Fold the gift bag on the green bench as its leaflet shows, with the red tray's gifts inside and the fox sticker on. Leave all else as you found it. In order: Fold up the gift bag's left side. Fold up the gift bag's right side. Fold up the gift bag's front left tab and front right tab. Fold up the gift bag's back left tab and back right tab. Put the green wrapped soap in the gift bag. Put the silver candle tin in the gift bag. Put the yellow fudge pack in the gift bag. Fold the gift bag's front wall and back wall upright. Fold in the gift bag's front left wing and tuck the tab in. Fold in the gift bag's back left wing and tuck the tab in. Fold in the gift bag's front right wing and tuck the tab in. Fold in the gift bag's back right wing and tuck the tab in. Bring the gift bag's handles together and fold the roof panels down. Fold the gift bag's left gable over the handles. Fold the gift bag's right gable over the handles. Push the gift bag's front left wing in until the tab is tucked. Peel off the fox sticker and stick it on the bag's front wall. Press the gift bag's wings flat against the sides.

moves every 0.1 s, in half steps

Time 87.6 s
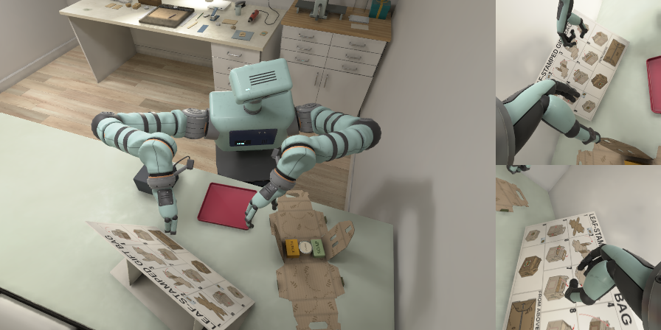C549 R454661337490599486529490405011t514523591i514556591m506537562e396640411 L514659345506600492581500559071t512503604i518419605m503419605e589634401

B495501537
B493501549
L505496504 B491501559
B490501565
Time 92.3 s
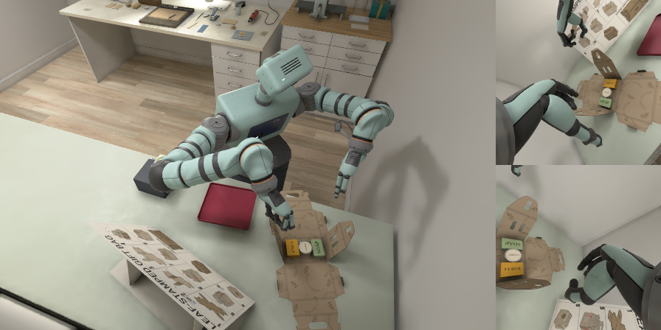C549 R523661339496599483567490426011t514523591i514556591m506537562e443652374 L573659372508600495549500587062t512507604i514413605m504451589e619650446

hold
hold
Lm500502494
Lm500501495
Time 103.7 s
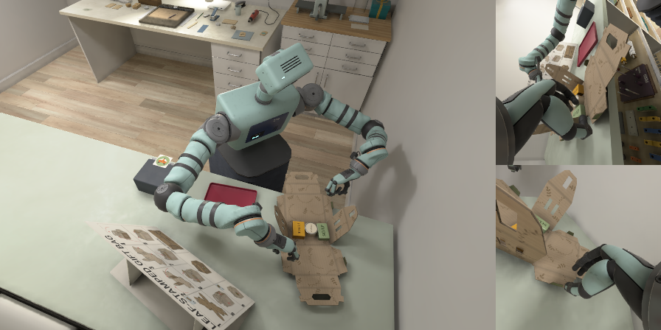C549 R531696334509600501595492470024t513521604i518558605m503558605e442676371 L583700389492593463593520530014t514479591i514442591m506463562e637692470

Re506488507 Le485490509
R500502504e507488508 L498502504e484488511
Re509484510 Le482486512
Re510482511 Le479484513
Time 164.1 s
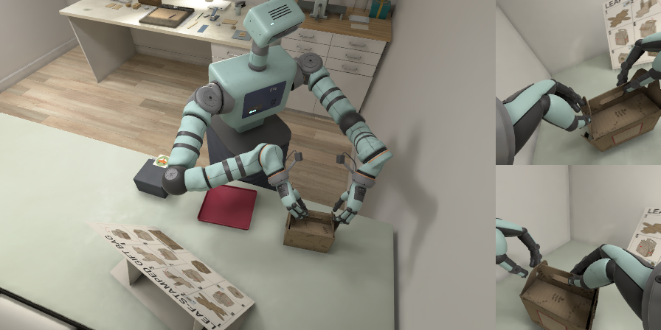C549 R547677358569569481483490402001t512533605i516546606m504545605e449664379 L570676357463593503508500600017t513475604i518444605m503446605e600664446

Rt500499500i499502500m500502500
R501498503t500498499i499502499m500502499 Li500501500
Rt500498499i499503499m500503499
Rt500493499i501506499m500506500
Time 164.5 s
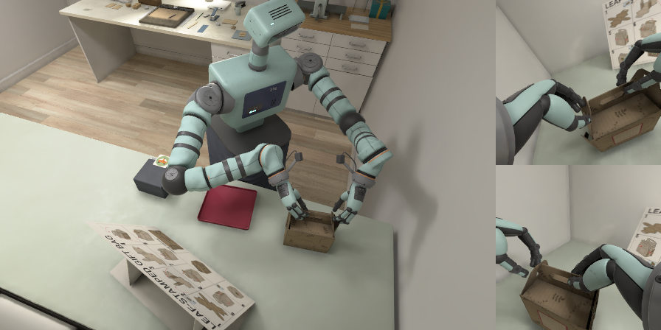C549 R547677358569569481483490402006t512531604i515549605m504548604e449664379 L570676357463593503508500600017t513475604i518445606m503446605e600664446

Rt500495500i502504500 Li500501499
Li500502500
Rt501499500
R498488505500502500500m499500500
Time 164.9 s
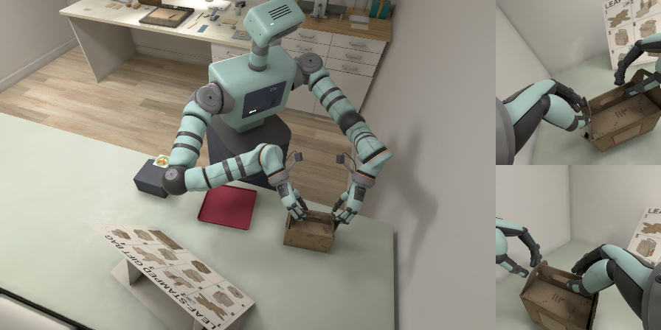C549 R547676358569570481483490402014t512526604i517552605m504553605e449664379 L570676357463593503508500600016t513475604i518445606m503446605e600664446

R493472506499506502500
R480460506499506502500 Li500502499
R459456508
R441472509507494499500
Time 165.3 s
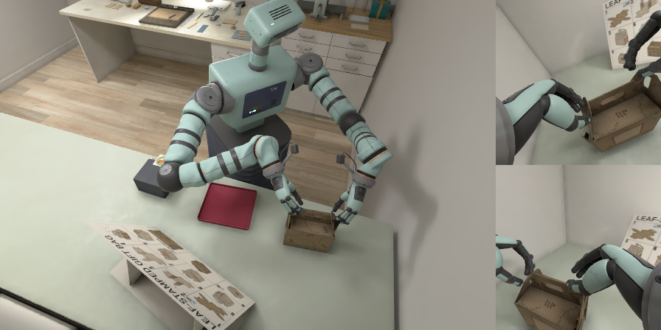C549 R540669359569570479480491402014t513526604i517552605m503553605e446660379 L570676357463593503508500600016t513475604i518447605m503446605e600664446

R430494506518484499500
R444514503518484499500 Li499501500
R474530504
R501534503502496501500
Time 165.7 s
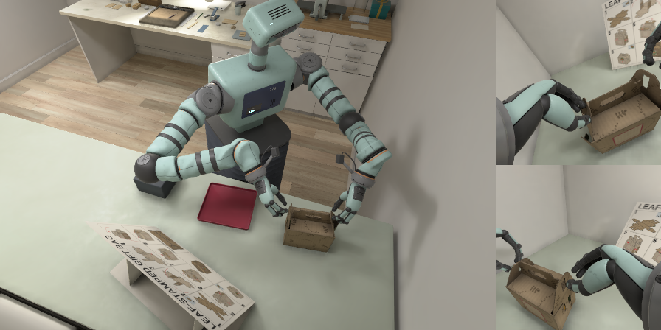C549 R530674360570571492489500401014t513526604i517552605m503552605e430657384 L569676357463593503508500600015t513475604i517447605m503446605e600664446

R514524502
R514512502500500500500 Li500500501
hold
hold
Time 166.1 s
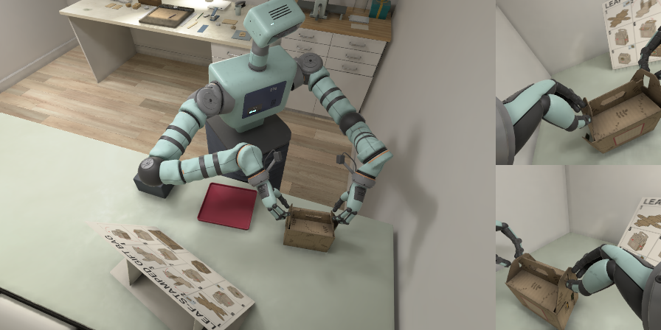C549 R533677360570571493489500401014t513526604i517552605m503552605e431660384 L570676357463593503508500600016t513475604i517447606m503446605e600664446

hold
R501496503 Li501500499
R505496504500502500500
R508496506500506500500
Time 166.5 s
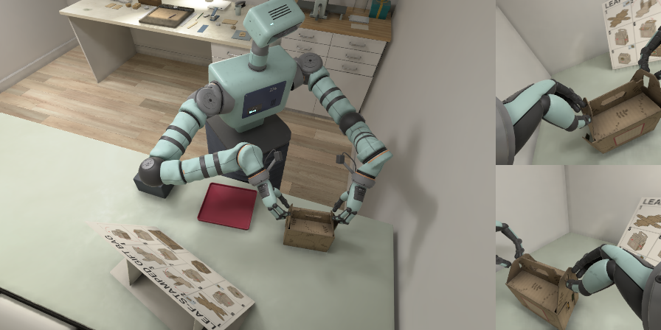C549 R533677360570571492488500401014t513526604i517552605m503552605e432660384 L570676357463593503508500600016t513475604i518447605m503446605e600664446

R510494507498508499500
R512494508498510499500 Li500499500
R512496508500508500500i501500500
R512498503
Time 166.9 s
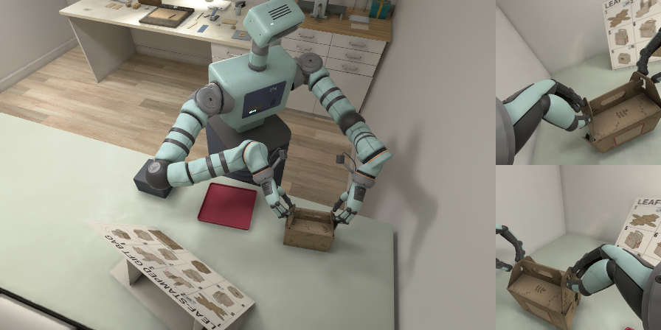C549 R535676361570570487482500402014t513526604i518552605m503552605e436662382 L570676357463593503508500600016t513475604i518446605m503446605e600664446

R513498501
R511498500i500500501
R511498500i500501501
R513498501
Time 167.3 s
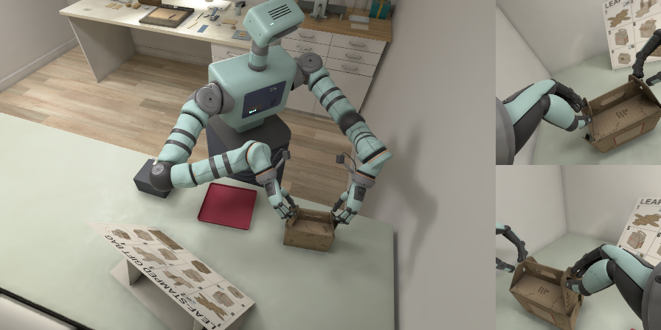C549 R538677360570571487482500402014t513526604i518552605m503552605e439663381 L570676357463593503508500600016t513475604i518446605m503446605e600664446

R513500501
hold
hold
R489494506t500498500i501503500m500502500 L513494501t500503500i500497500m500497500
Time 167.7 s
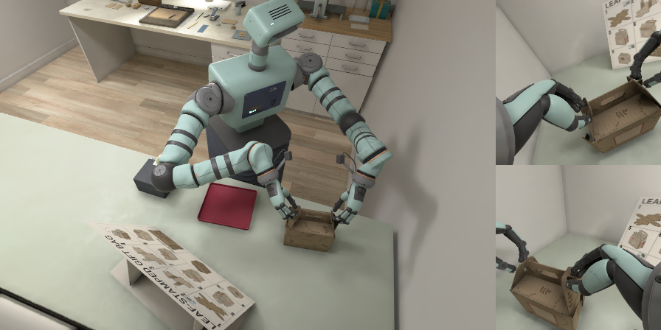C549 R538677360570571487482500402014t513526604i518553606m503552605e440663381 L570676357463593503508500600016t513475604i518446605m503446605e600664446

R473492507501500503500t500492500i501510500m500508500 L527492499t500508500i500491500m500492500
R468498508501502513500t500487500i500513499m500513500 L532498497499502497500t500513500i500486500m500487500
R473508507505502524500t500483500i499516499m500516500 L528508495498502495500t500517500i500484500m500484500
R482514507507502529500t500482500i499516500m500518500 L525518494499502493500t500518500i500483500m500482500
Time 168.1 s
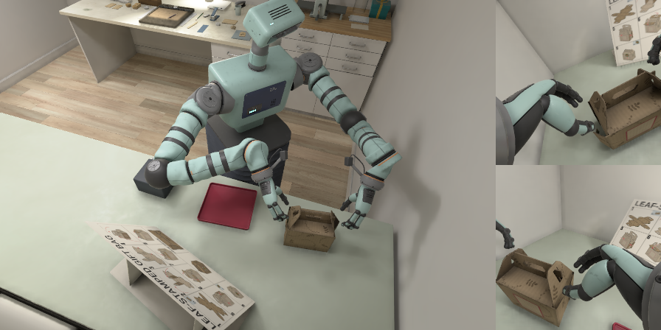C549 R532678361560579488481500402043t513512604i518568605m503567605e437659381 L577678355465594503509500600046t513489604i518431605m503431605e601662446

R489518506507502534500t500481500i500517500m500518500 L518524493499502493500t500519500i500483500m500482500
R494520504505504533500t500484500i500515500m500518500 L513526495499502493500t500519499i500483499m500482500
R494522504505504528500t500482497i500517497m500518498 L510524498499502493500t500518496i500483496m500482497
R498522504505502522500t500485495i500515495m500515496 L506522501498502495500t500513495i500488495m500486496
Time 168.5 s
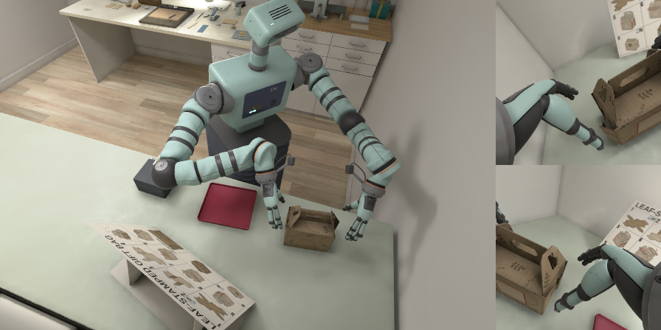C549 R529684361541591491479500402081t513491603i518589604m503590605e443656379 L580684353470595503511500599081t513513602i518409603m503409604e600663445

R503520503502500514500t500489495 L504520502t500508496i500493496
R505520502 L501520503i500494496
R508518501 L498520504501500498500t500502499
R508518501 L497518503i500495497
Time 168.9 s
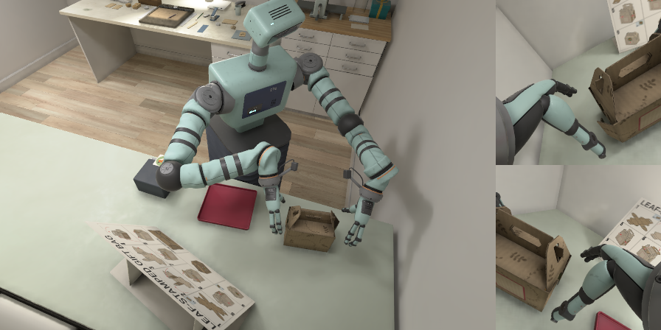C549 R531689361537593492479500402081t512482599i518596601m503596602e446658378 L580689353471596503511500599081t513518600i518406602m503403601e599665446

R508518501 L496518505
R508518501 L498518505t500500499
R508516501500500500500 L500516504
R505508502 L500508504
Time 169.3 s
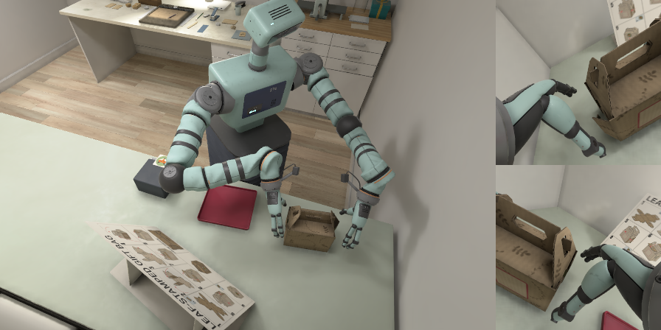C549 R532694361536593492479500402081t512482599i518596600m503596602e447662378 L579694353471596503511500599081t513518599i517405602m503403601e599668446

L498500504
hold
hold
R515494500499502493500 L498498505
R529490498498502486500 L493498506
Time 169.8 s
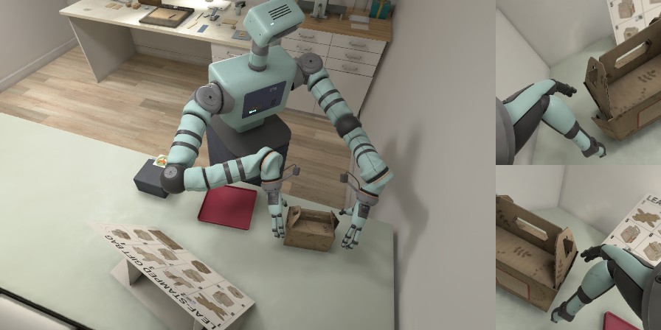C549 R534694361539592491478500402081t512482599i518596600m503596602e448662378 L579694353471596503511500599081t513518599i517405602m503403601e598668447

R534488498497500483500 L491498505
R529488498497500483500 L491498505
R518492499497500488500
R506494501
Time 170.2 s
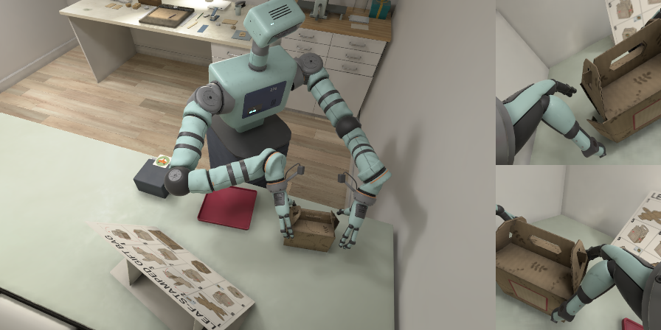C549 R540692360549587489478500402081t512482599i518596600m503596602e451665379 L577694353471596503511500599081t513518599i517405602m503403601e598669447

hold
hold
Rt500503502i500495503m501497502
Rt500508505i500490505m501492504
Rt500511505i500486504m500488503
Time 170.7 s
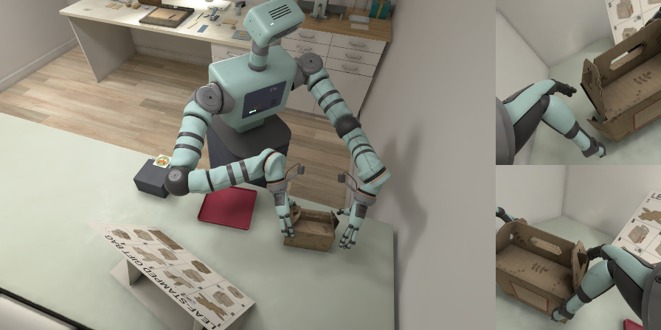C549 R540692359549587489478500402081t512484601i518593603m504594603e451665379 L577694353471596503511500599081t513518599i518405602m503403601e598669447

Rt500512504i500497501m500488502
Rt500509503i500495502m500501500
Rt500515503i499492503m500501500
Rt500519503i499485504m500497500
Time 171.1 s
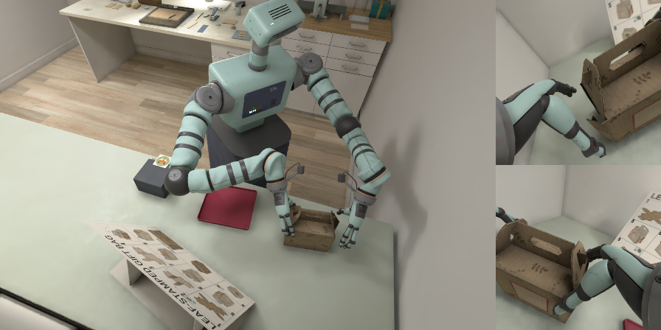C549 R540692360549587489478500402081t513490603i518591604m503588605e451665379 L577694353471596503511500599081t513518599i518404601m503403601e598669447

Ri499484504
Ri499484504
hold
Rt500515502
hold
hold
Rt500514502i499486504m500496501
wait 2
L494496475
